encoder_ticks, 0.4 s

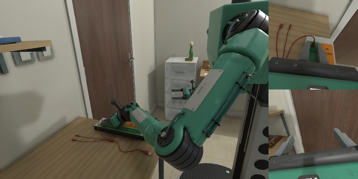R joints -44 -4 22 114 -53 31 -126, 330 -349 23, 99 9 -7, 9 -99 11, 110. L joints 38 37 -71 98 -14 -50 -101, 670 159 47, 88 -11 -46, -13 -99 0, 18. Torso joints 716. Base. Camera 277 839 517, 28 -89 -35, -96 -27 -6
1551,1998,2300,3340,1446,2404,613,110,2476,2473,1240,3161,1885,1481,900,18,716,0,0,2048

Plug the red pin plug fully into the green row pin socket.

1551,1998,2300,3339,1446,2404,613,110,2472,2482,1241,3179,1887,1474,901,24,716,0,0,2048
